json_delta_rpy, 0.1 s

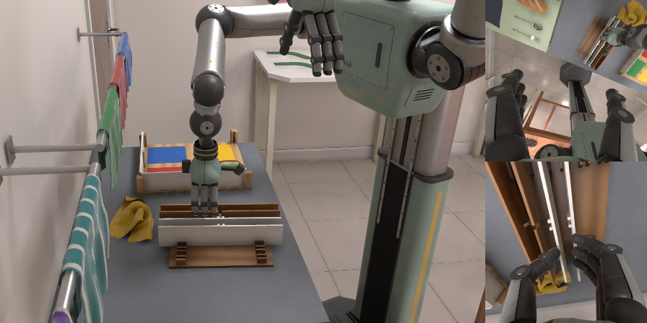R 548 -42 111, 1 1 -100, 46 89 1, 17, tips 0 -18 145, 23 17 146, 0 17 147, -23 17 146. L 444 197 552, 0 0 -100, 0 -100 0, 126, tips 0 76 145, 23 -74 147, 0 -74 147, -23 -74 147. Base. Camera 993 1001 800, -42 -79 -44, -89 45 3

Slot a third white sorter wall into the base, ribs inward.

{"right": {"position": {"x": 0.1, "y": 6.7, "z": -5.1}, "rotation": {"roll": -0.1, "pitch": 0.1, "yaw": 1.0}}}
